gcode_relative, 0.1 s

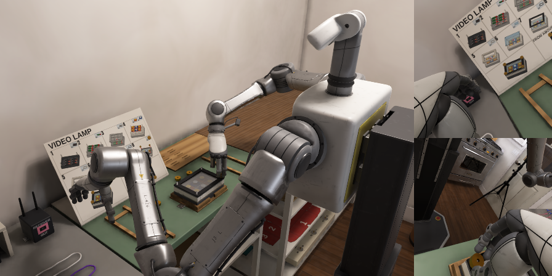R 464 -52 85, -1 2 -100, -64 76 2, 19, tips 16 34 134, 26 70 136, 7 67 134, -11 46 60. L 541 439 163, 0 0 -100, -100 0 0, 104, tips 7 24 126, 25 -126 126, 7 -126 127, -11 -127 123. Base. Camera -246 914 830, 56 -70 -45, -78 -63 1

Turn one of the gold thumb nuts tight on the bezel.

T1 G91 G1 X0.2 Y0.8 Z0.7 A-0.1 B0.0 C12.8 S21.8
T1 M100 (thumb) -0.5 -1.6 -0.1
T1 M100 (index) 0.0 1.3 -0.1
T1 M100 (middle) 0.0 2.4 0.1
